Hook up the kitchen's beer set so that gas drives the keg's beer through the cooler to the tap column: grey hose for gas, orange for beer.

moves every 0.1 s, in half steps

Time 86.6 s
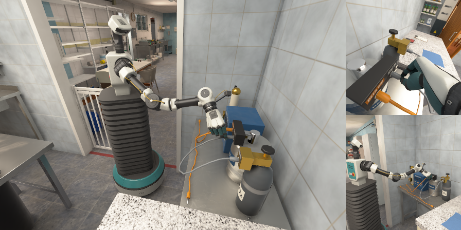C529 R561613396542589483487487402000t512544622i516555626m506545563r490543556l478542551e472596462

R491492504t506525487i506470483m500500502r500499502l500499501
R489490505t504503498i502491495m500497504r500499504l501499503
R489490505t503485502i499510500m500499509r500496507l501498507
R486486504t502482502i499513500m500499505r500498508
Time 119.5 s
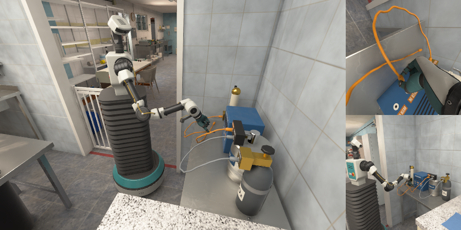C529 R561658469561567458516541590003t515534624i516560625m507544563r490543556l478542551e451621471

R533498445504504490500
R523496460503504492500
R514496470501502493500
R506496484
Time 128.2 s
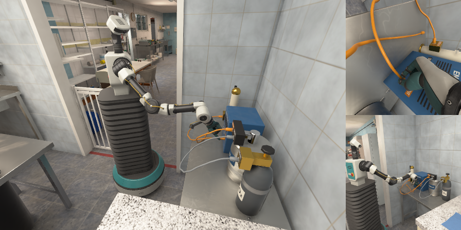C529 R573657451557570457522537590000t516539624i518550625m507545564r490543557l478541551e469610473

R500498500t504538479i507464477
R494500502
R493498503t504534483i506469482
Rt504532484i506470483l500500501
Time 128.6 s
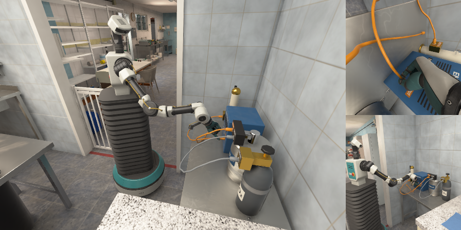C529 R572658451559569457523537590000t515539624i517550625m507545564r490543557l478541551e465612471

Rt504533483i506469482
Rt504534483i507468482
Rt504535482i507467481
Rt503529487i505473486m500500499r500500499l500500499
Rt502521492i504481492
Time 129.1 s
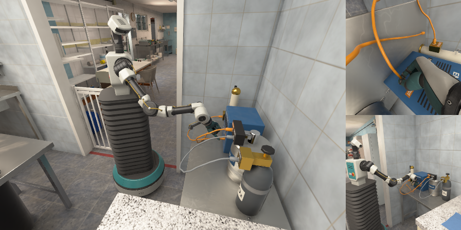C529 R572658451559569457523537590000t515538625i517550625m507545563r490543556l478541551e465612471

Rt502518493i503484493
R494496502t501507497i501497498m500499504r500498502l501500501
Rt500494499i499512500m500501507r500498506l501498506
R494494502t500489499i498517500m500499510l501498507
R493488505t501488500i498517499
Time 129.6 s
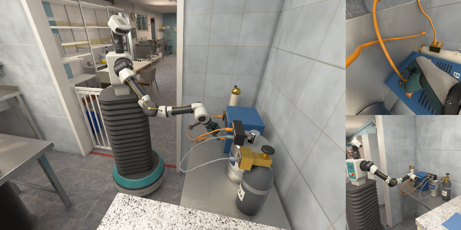C529 R572658451558569457523537590004t515533624i516559625m507544570r490541561l479539556e464612470

R489484505t500492500i499510500r500500502l500500503
R483478507t500498500i500503500r500500502
R473470513499502498500i500499501r500500502
R464456522506510500500r500500502
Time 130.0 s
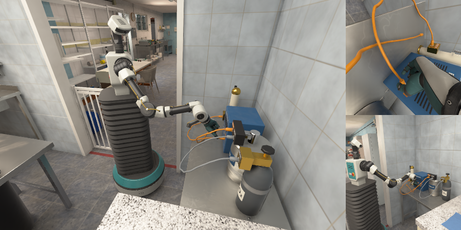C529 R569654452559568457523537590015t515526624i515568625m507543574r490541564l478539559e460613467

R456448529518522501500r500500502
R459444532527532502500
R466448532534538503500
R474452530538540504500
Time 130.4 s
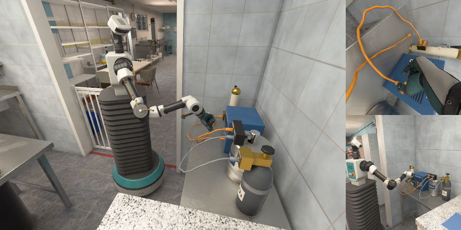C529 R561645457551575457538525589014t515526624i515567626m507543574r490541566l478539559e451612459

R479456533541540505500
R482460534541540505500
R482464536541540505500
R485470537542538507500
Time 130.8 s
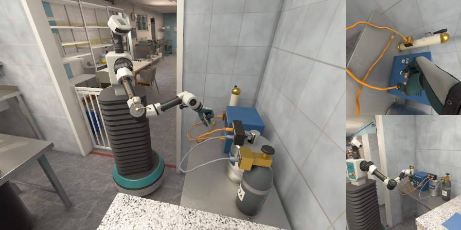C529 R556637465536588470565500576014t515526624i515567626m507543574r490541566l478539559e447609453

R490476534542538507500
R498482531542538507500
R503490529541538505500
R509496527541538505500
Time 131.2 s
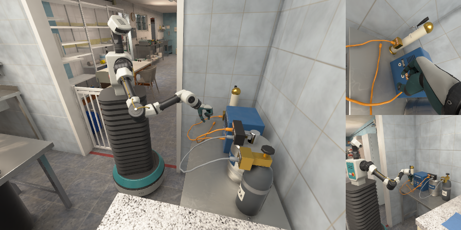C529 R555634472526596489583483553014t515526624i515567626m507543574r490541566l478539559e446609453

R514502524541540505500
R519506520540540503500
R524514520540540503500
R528524521540538503500
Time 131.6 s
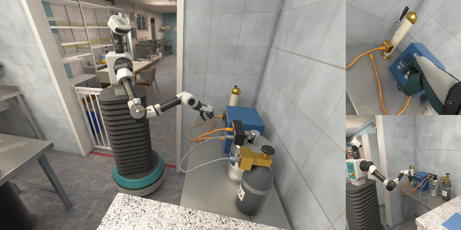C529 R559636477523597511595475521014t515526624i515567626m507543574r490541566l478539559e447614458

R533532523540538503500
R534538529541538505500
R535542537539540505500
R535544548540538507500
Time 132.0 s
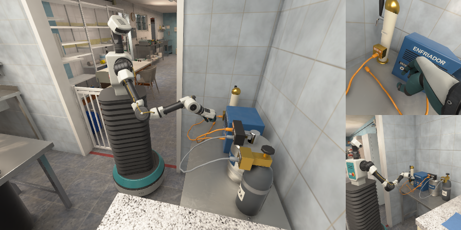C529 R565643483525592530597476491014t515526624i515567626m507543574r490541566l478539559e451621471

R535546557540536507500
R535550568540536507500
R533552579540534507500
R529550581535528507500
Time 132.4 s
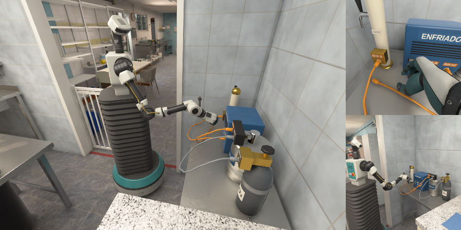C529 R574654498531580551590491458014t515526624i515567626m507543574r490541566l478539559e456627488

R522546573526520506500
R516540560514512503500
R512536545
R507528532
